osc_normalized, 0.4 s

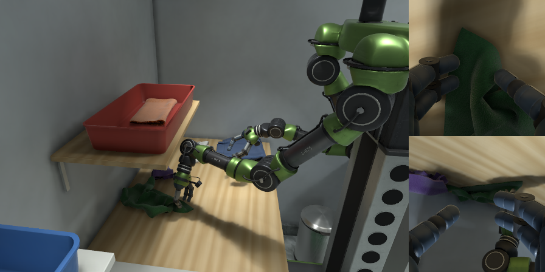R 420 -235 170, 69 32 -65, -55 81 -20, 35, tips 0 -26 145, 12 25 146, -12 25 147. L 615 9 44, 1 -2 -100, 36 93 -1, 35, tips 0 26 146, 12 -26 147, -12 -25 147. Base. Camera 392 937 806, 13 -89 -43, -99 -14 0

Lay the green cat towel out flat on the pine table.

[0.000, 0.000, 0.000, 0.000, 0.000, 0.000, 0.44, 0.000, 0.000, 0.000, 0.000, 0.000, 0.000, 0.000, 0.000, 0.000, -0.001, -0.001, -0.091, 0.004, 0.022, -0.021, 0.45, 0.000, 0.000, 0.000, 0.000, 0.000, 0.000, 0.000, 0.000, 0.000, 0.000, 0.000, 0.000]
